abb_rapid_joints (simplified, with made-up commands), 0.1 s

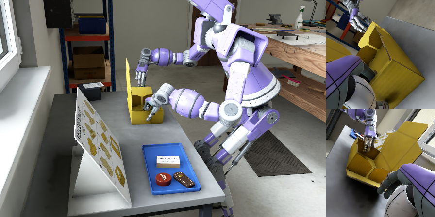R joints 34 52 6 91 106 -79 -73, 448 -317 66, 13 32 -94, 34 87 34, 61, tips 15 9 125, 23 85 125, 6 85 125, -10 40 66. L joints 52 41 -32 110 74 -60 -63, 480 97 35, 35 -15 -92, 1 99 -15, 5, tips 15 -37 124, 23 -57 124, 6 -58 125, -11 -44 56. Torso joints 360. Base. Camera 703 1444 655, -20 -90 -39, -98 21 2
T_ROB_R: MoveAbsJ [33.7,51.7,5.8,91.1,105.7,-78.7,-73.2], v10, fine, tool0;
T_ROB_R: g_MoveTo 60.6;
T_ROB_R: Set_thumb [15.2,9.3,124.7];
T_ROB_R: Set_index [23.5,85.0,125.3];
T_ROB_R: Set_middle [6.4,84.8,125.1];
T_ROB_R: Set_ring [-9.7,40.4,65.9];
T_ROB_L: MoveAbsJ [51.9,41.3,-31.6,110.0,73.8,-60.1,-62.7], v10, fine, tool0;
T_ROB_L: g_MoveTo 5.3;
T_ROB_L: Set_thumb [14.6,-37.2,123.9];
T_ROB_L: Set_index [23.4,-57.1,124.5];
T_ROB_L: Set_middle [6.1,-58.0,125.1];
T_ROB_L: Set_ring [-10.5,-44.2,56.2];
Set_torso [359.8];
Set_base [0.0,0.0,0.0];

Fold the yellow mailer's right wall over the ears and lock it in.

T_ROB_R: MoveAbsJ [33.8,49.8,4.5,89.6,104.5,-77.9,-75.4], v150, fine, tool0;
T_ROB_R: g_MoveTo 60.9;
T_ROB_R: Set_thumb [15.3,9.1,124.7];
T_ROB_R: Set_index [23.5,85.2,125.3];
T_ROB_R: Set_middle [6.2,85.4,125.8];
T_ROB_R: Set_ring [-9.7,40.4,66.0];
T_ROB_L: MoveAbsJ [51.6,41.1,-31.9,109.1,74.0,-60.0,-63.2], v40, fine, tool0;
T_ROB_L: g_MoveTo 0.0;
T_ROB_L: Set_thumb [17.2,-48.3,120.3];
T_ROB_L: Set_index [22.2,-53.7,123.2];
T_ROB_L: Set_middle [6.3,-52.9,123.0];
T_ROB_L: Set_ring [-10.6,-43.9,56.4];
Set_base [0.2,0.0,0.0];
